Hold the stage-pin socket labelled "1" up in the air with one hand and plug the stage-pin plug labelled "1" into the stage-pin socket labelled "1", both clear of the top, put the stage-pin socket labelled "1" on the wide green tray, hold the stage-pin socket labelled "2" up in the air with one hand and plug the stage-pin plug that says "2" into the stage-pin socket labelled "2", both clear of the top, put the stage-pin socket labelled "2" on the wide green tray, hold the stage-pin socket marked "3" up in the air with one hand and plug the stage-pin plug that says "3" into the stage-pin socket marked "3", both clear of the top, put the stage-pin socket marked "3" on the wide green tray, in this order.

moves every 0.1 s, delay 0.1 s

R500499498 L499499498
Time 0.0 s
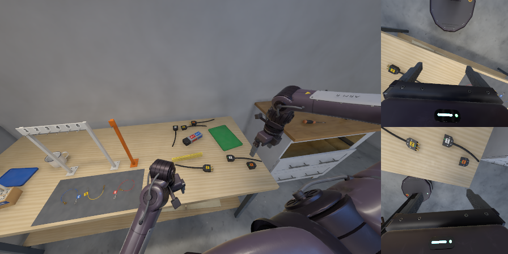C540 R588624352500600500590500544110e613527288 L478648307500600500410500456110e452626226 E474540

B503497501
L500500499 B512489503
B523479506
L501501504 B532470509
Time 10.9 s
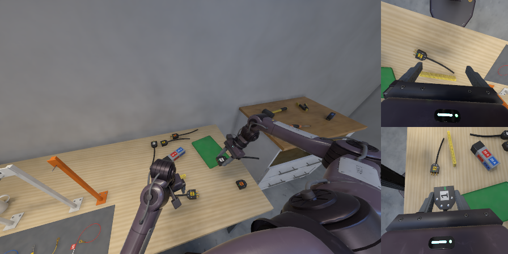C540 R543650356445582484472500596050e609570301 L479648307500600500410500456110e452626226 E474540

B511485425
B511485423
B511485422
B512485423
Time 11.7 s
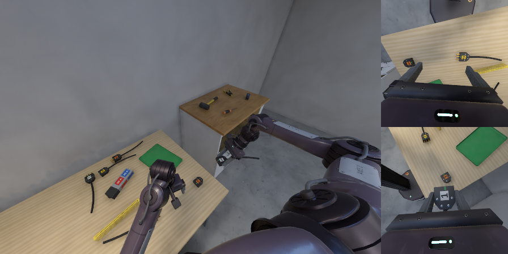C540 R543650356445582484472500596050e609570300 L478648306500600500410500456110e452626226 E474540

B508490448
B507492456
B505494466
B504495476
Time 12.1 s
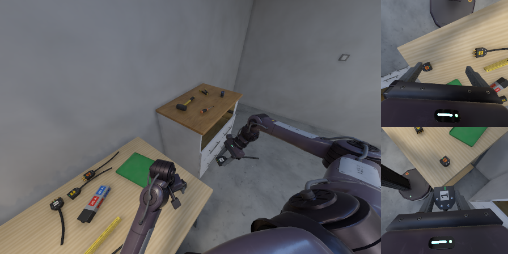C540 R542650356445582484472500596050e608570300 L478648306500600500410500456110e451626226 E474540

B502497487
hold
hold
hold
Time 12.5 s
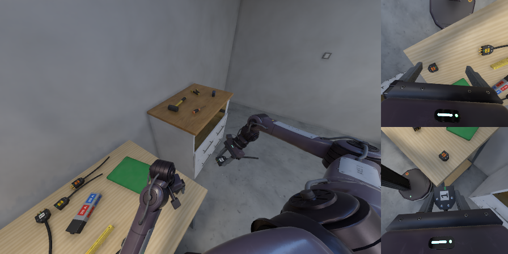C540 R542650356445582484472500596050e608570301 L478648306500600500410500456110e451626226 E474540

hold
hold
hold
R500502498e498505501 L500503498e501503502
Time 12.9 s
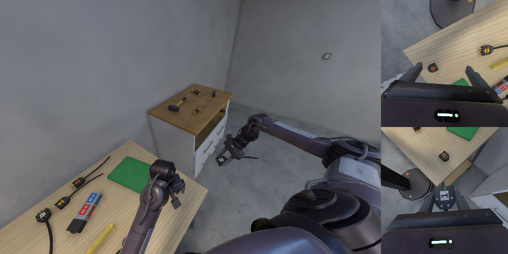C540 R543650356445582484472500596050e609570301 L478648307500600500410500456110e452626226 E474540

R499508498e498511501 L499509498e501509502
R499515498e498519501 L499516498e501516502
R499521498e498524502 L499522499e501520502
R500526498e497526502 L499526499e500521501
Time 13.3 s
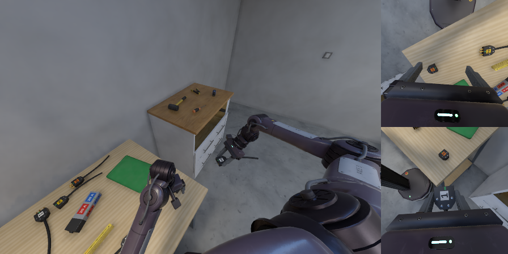C540 R543650356445582484472499596050e608570301 L478648307500600500410500456110e452626226 E474540

R500522499e498524502 L499523499e500520501
R500519498e498522501 L500520498e501520501
R499518498e499521501 L500518498e501520502
R499519498e498523501 L500520498e501520502
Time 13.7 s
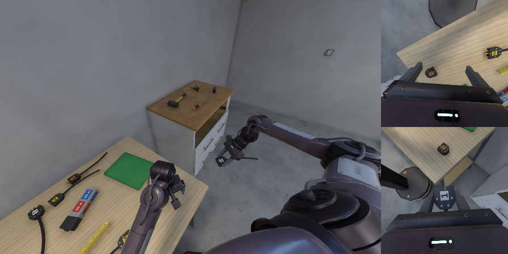C540 R543652356445582484472500596050e608571301 L478650306500600500410500456110e452626225 E474540

R500518498e498522501 L499519499e501520502
R500518498e499522501 L499519499e501519503
R499516499e499521501 L500516499e501519503
R499511498e500518501 L500512498e501518504
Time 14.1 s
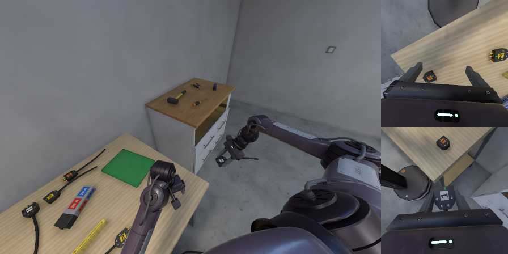C540 R543652356445582484472499596050e608571301 L478650307500600500410500456110e452626226 E474540

R500504498
hold
hold
hold
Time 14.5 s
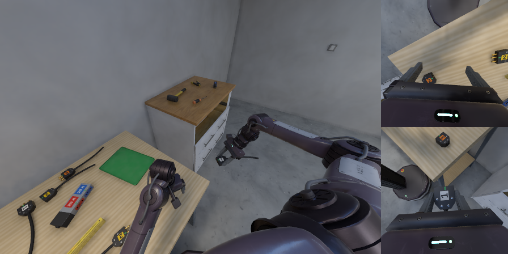C540 R543650356445582484472500596050e608570301 L478648306500600500410500456110e452626226 E474540

hold
E502500
E517502
E545505
E579510
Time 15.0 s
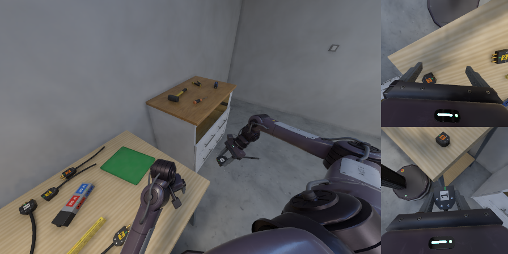C541 R548650354444582486475500597050e611570297 L481648307500600500409500459110e452626228 E476540

E608513
E628516
E633516
E625515
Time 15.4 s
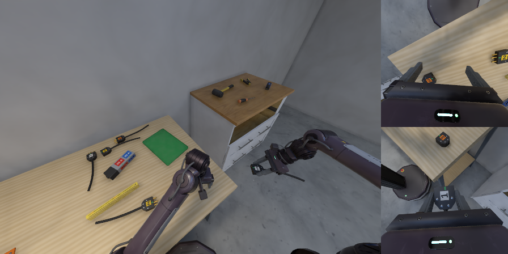C543 R592649328443582509514500599050e628569250 L513647310500600500400500497110e455625248 E499543

E602512
E568508
hold
hold
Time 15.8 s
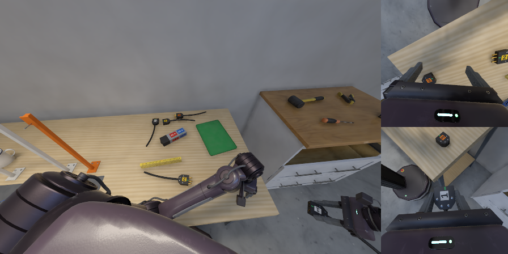C547 R627648273455582535560500580050e623568188 L549646295500600500411500546110e469624269 E527547

hold
hold
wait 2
L497499502500499500460
L491498510501492500460e499501498
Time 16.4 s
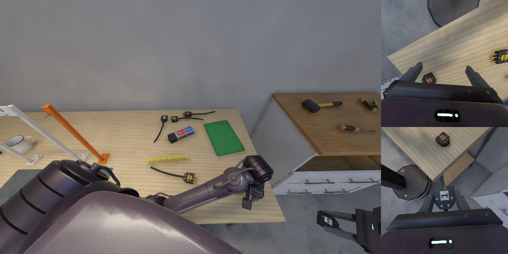C547 R629648270456582536562500578050e621568184 L551646294500600500412500548110e470624270 E529547

L483497520503484499460e495502493
L476497530504477499500e490502496
L471496536505472499467e486502507
L468494540505470498500e481501518
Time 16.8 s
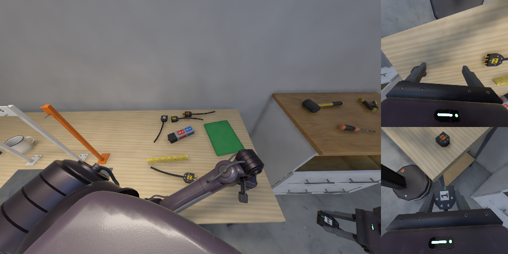C547 R629648270455582536562500578050e621568184 L545645303500600504404499527084e467625268 E529547

L467494542506469498500e479500521
L468495542506468497500e480499518
L468496541506468496500
L467496541505468495500
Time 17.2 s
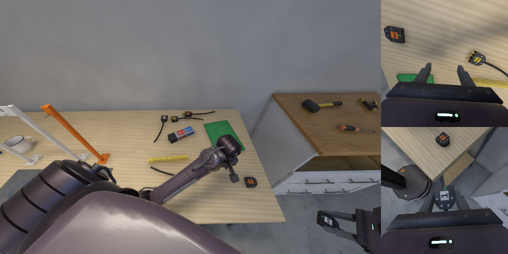C547 R629648270456582536562500578050e621568184 L529642323500599513404504474066e456625276 E529547

L467497541505468495500
L467498541506469495500
L467499542506469494500
L467499542506469493500
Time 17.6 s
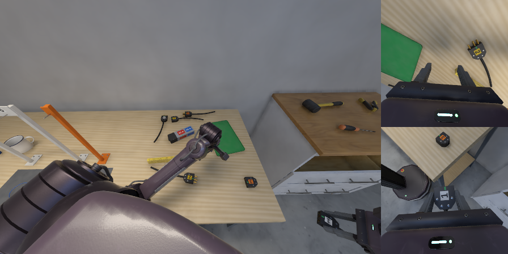C547 R629648270456582536562500578050e621568184 L517641339500598520424513437066e450624280 E529547

L467500541506469492500
L467500541506469491500
L467501541506470491500
L468501542506470490500
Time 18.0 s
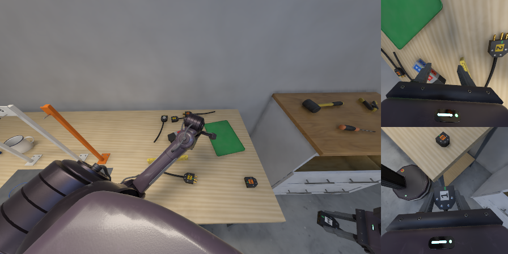C547 R629648269456582536562500578050e622568184 L501641360500596529470528409066e444623283 E529547

L468502541506470490500
L468503541505470489500
L468503541505470488500
L468504541506471488500
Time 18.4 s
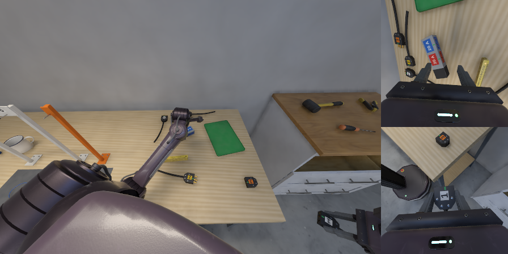C547 R629648269456582536562500578050e622568184 L487643379501593537519536409066e448622286 E529547

L468504541506471488500
L467505542506471487500
L468506542506471486500
L469507541506472485500
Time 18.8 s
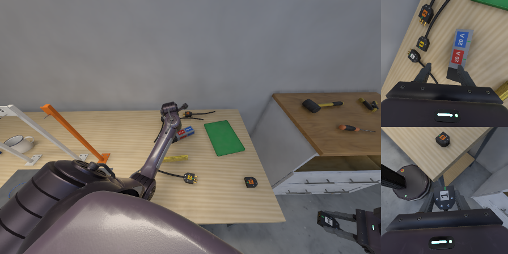C547 R629648269456582536562500578050e622568184 L474644395500590544559535427066e456621289 E529547

L468506541506472485500e528485523
L468507541505472485500e522481527
L469507541506473484500e519476531
L473508537506476485500e514475531
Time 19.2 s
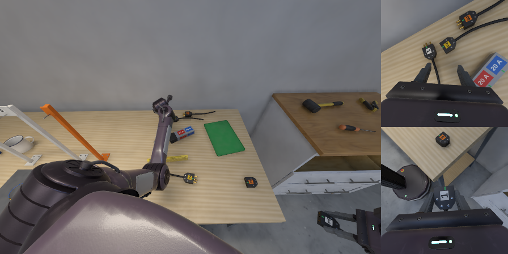C547 R629648269456582536562500578050e621568184 L460648413500586551590522463066e468615299 E529547

L476507533505479486500e506476529
L483504524504485489500
L490501515503491493500
L495500507502495497500
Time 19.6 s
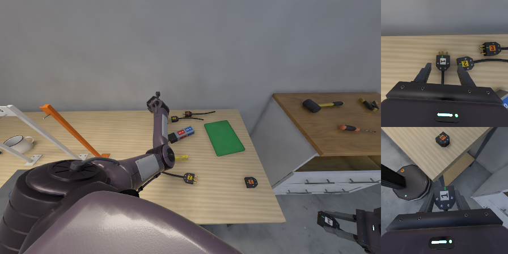C547 R629648269456582536562500578050e622568183 L449652428501582557600502496066e472604311 E529547

hold
hold
hold
hold
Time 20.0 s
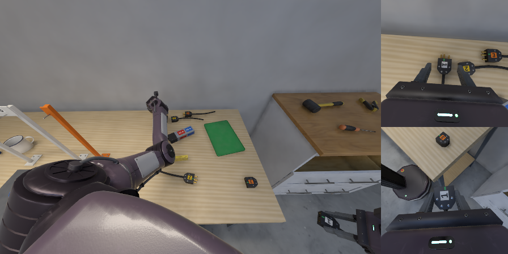C547 R629648269456582536562500578050e622568183 L448652429500582558600500500066e472604312 E529547

hold
L498499499
hold
L498499499
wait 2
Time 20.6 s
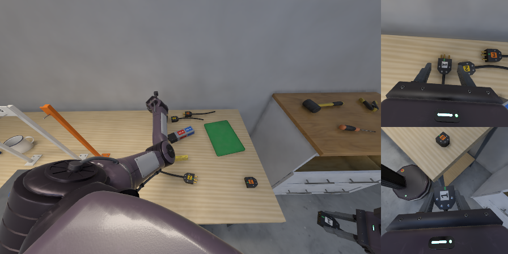C547 R629648269456582536562500578050e622568183 L448651429500582558600500499066e472604312 E529547

hold
L499508501
L500517504499500499500
L501524506
L500527506499500500500
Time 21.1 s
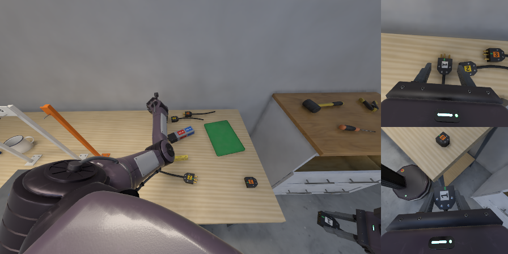C547 R629648269456582536562500578050e622568184 L448655430501582557600500499066e471603313 E529547

L500525506
L499520505500500499500
L499515502
L499509501
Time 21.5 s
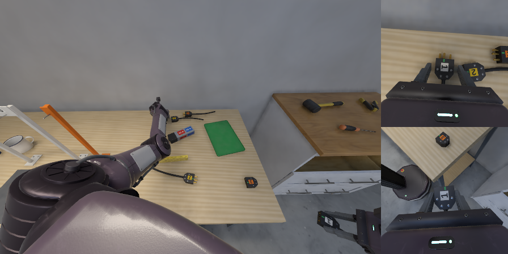C547 R629648269456582536562500578050e622568183 L448666433501583556600499499066e467600317 E529547

L500504500
hold
L499499499
L499499499500501500460
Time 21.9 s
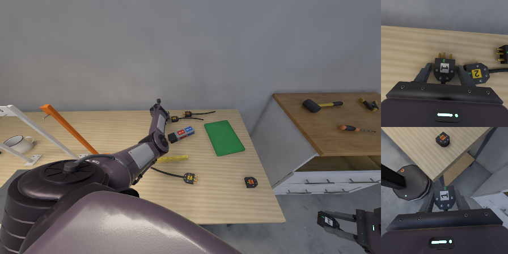C547 R629648269456582536562500578050e622568183 L449669434501583556600499499066e465599319 E529547

L499499499500500500460
L499499499500500500460
L500499498500500500460
L499499498500500500460
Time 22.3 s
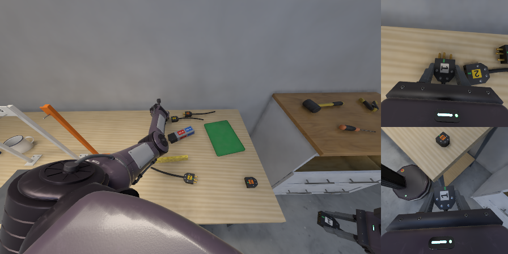C547 R629648269456582536562500578050e622568183 L449669434501583556600499499049e465598319 E529547

L499499499500500500490
L499499499500500500490
L499499499500500500490
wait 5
L499489498
L499476498
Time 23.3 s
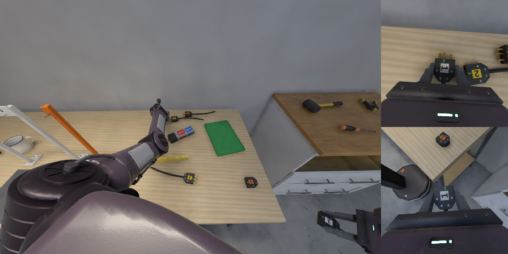C547 R629648269456582536562500578050e622568183 L449669434501583556600499499049e465598319 E529547

L499465498
L500459497e506501497
R498498499 L500455497
R496498501500499500500 L501455495500501500500
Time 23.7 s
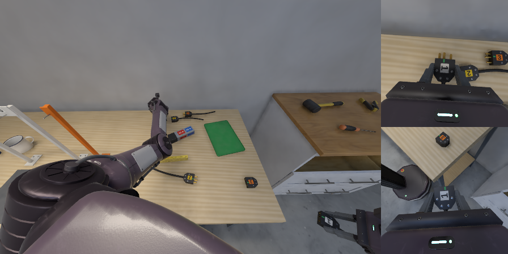C547 R629648269456582536562500578050e622568183 L448655433501583556600499499049e469600316 E529547

R492497507501498500500 L505460491500504501500
R487495514502496500500 L511468485499507502500
R481492521503494500500 L519477477499511504500
R475491527504492500500 L525484470500514505500
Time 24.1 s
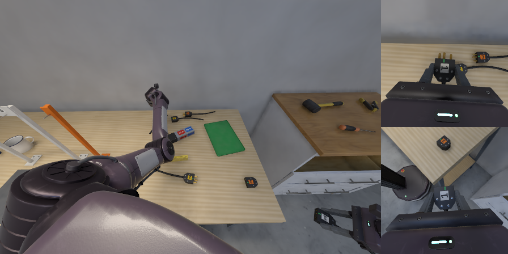C547 R626647273454581536560498580050e622570185 L451638430503583556600501493049e472602314 E529547

R471490532505491500500e503511523 L529490465500517505500e501523474
R470488534506490500500e503509526 L530492464500518506500e497522473
R469487534506490500500e503507528 L530493463500518506500e496519473
R469489534506490500500e502507530 L530493463500518505500e496517474
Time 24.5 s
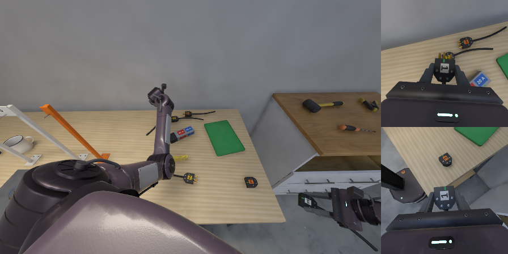C547 R613642288448578535546492588050e623575197 L466632413510583555594511467049e471614299 E529547

R469489535506491500500e502504532 L530493463501518505500
R469488535506491500500e500505533 L531492463501518506500
R470488534506491500500e498506534 L531492463502518506500
R470489534506491501500e498501535 L530493464502519505500
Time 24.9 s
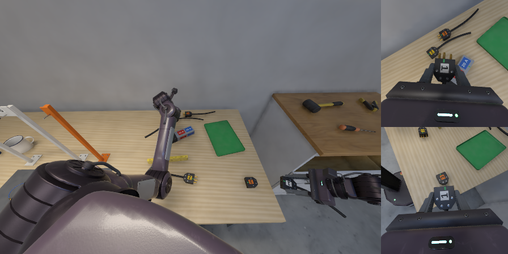C547 R601638302444575534535485592050e623576206 L478629399516583553582518446049e469619290 E529547

R470488534506491501500e497499536 L530493464502519505500
R470488534507491500500 L530492463503518505500
R469489534507491500500 L530492463503518505500
R469488534507492500500 L530492463503518505500
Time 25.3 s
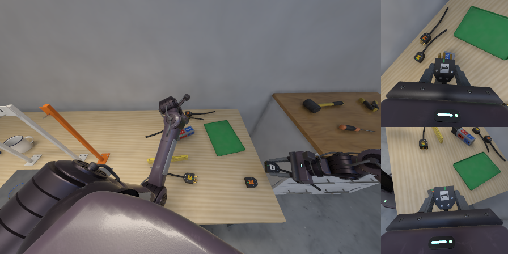C547 R588633317438572532521476595050e622577221 L492625383524583551562527427049e465623280 E529547

R470488534507492500500 L530492463504518505500
R470489534507492501500 L530492463504518505500
R470488534507492501500 L531492464504518505500
R470488534508492500500 L531492464505518504500
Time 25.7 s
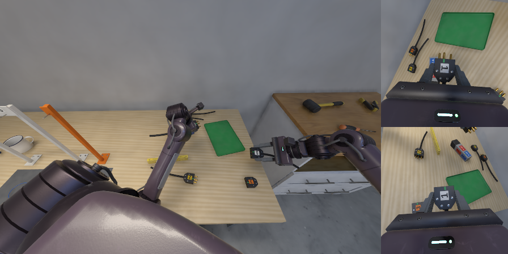C547 R575629333433567531509466594050e616577237 L506622367531582548538536415049e460625273 E529547

R471489532508492500500 L529492466505517504500
R472490528506493501500 L529493468505515503500
R474490522505495501500 L527495476504512503500
R477492514504496500500 L525497484502508502500
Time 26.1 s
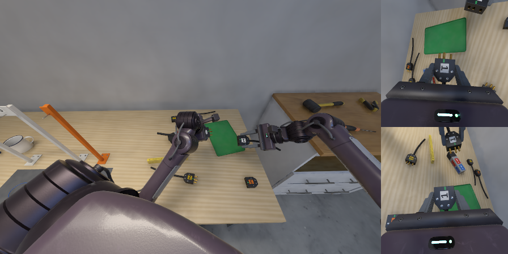C547 R562624347428563529499457590050e608574252 L520619352538581546513544411049e454626271 E529547

R481494506 L523499492501505501500
R484496500 L520501497
R488497497501500500500 L515501499
R492498497 L510500499
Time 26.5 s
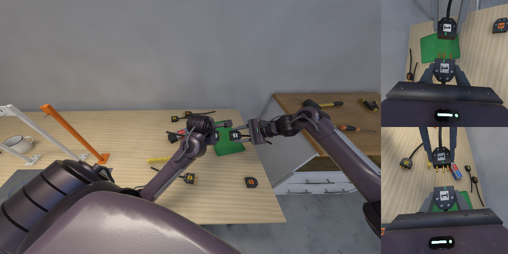C547 R554622352427562529495454589050e604574256 L531619349540581544505546411049e455625275 E529547

R495498498 L506499500
L502499500
hold
hold
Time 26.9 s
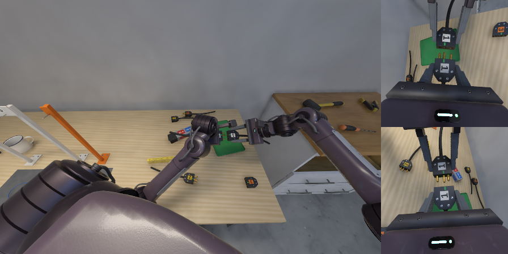C547 R551622351427562529495453588050e604574256 L534619349540581544505546411049e456625276 E529547

R499499498
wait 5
R500500498 L500499498
hold
R500499498
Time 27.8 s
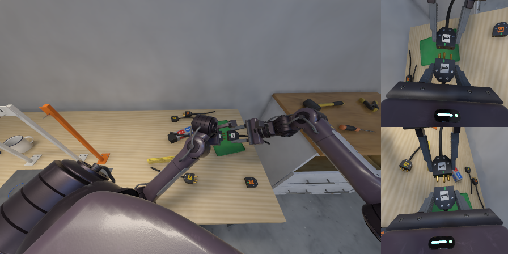C547 R552622351427562529495453588050e604575256 L534619349540580544505546411049e456625276 E529547

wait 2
L502499500
L504500500
L507500500500500501500
R499499498 L509500501
